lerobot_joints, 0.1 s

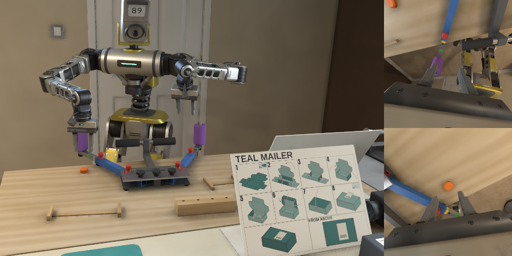R joints 76 15 -84 71 77 -88 45, 515 -55 102, 0 -1 -100, 18 -98 1, 48. L joints 78 77 -70 126 109 -111 52, 267 309 226, -35 0 -94, 0 -100 0, 50. Torso joints 419. Base. Camera 1987 640 670, -94 -17 -28, -18 98 4
{"right_j1.pos": 76.4, "right_j2.pos": 14.8, "right_j3.pos": -84.0, "right_j4.pos": 70.7, "right_j5.pos": 76.6, "right_j6.pos": -88.2, "right_j7.pos": 44.9, "right_grip.pos": 43, "left_j1.pos": 78.0, "left_j2.pos": 77.2, "left_j3.pos": -70.5, "left_j4.pos": 125.6, "left_j5.pos": 108.5, "left_j6.pos": -111.0, "left_j7.pos": 52.2, "left_grip.pos": 46, "t1.pos": 419.1, "forward.pos": 0.0, "left.pos": 0.0, "turn_left.pos": 0.0}

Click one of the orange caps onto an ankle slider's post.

{"right_j1.pos": 75.8, "right_j2.pos": 14.7, "right_j3.pos": -84.3, "right_j4.pos": 70.2, "right_j5.pos": 76.1, "right_j6.pos": -87.5, "right_j7.pos": 44.6, "right_grip.pos": 43, "left_j1.pos": 78.0, "left_j2.pos": 77.2, "left_j3.pos": -70.5, "left_j4.pos": 125.6, "left_j5.pos": 108.5, "left_j6.pos": -111.0, "left_j7.pos": 52.2, "left_grip.pos": 46, "t1.pos": 419.0, "forward.pos": 0.0, "left.pos": 0.0, "turn_left.pos": 0.0}
